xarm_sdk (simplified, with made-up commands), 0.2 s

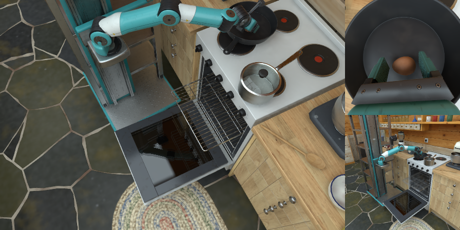R 524 541 959, -16 63 -76, 97 24 0, 72. Camera 1196 -268 1989, -39 20 -90, 51 86 -3
arm.set_servo_cartesian([523.8, 540.9, 958.7, -180.0, -40.6, 104.1])
arm.set_gripper_position(649)

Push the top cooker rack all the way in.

arm.set_servo_cartesian([526.1, 531.0, 978.9, -179.8, -40.9, 104.0])
